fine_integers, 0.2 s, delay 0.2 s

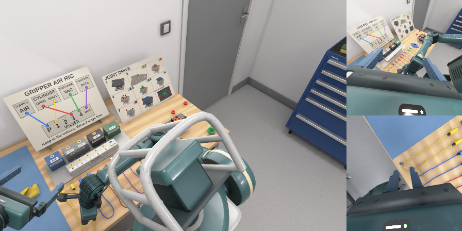R 339 200 928, 12 33 -94, 95 -32 1, 30. L 317 238 1285, 57 -70 -43, -81 -54 -21, 110. Base. Camera -119 167 1818, 53 -46 -71, -64 -77 2
33880,20003,92795,-23626,-16953,-4291,2982,31713,23824,128479,20437,-12698,14319,11000,0,0,0

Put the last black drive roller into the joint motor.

33154,22754,87253,-22408,-17178,-5156,2982,31718,23848,128475,20437,-12695,14319,11000,-4,-1,0
